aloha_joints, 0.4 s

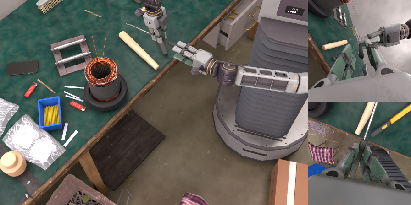R joints 31 140 -65 130 125 -49 95, 244 -561 225, 5 12 -99, -94 34 0, 15. L joints 47 -11 -80 76 -68 31 -158, 297 -454 228, -34 -93 -13, -4 -13 99, 36. Torso joints 384. Camera 1294 -199 1641, -45 -18 -87, -29 96 -4
[0.818, -0.196, -1.403, 1.323, -1.190, 0.544, -2.755, 0.33, 0.542, 2.448, -1.136, 2.266, 2.174, -0.857, 1.651, 0.14, 0.384]

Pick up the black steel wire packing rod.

[0.812, -0.259, -1.415, 1.256, -1.188, 0.530, -2.774, 0.33, 0.543, 2.449, -1.136, 2.268, 2.175, -0.857, 1.650, 0.00, 0.385]
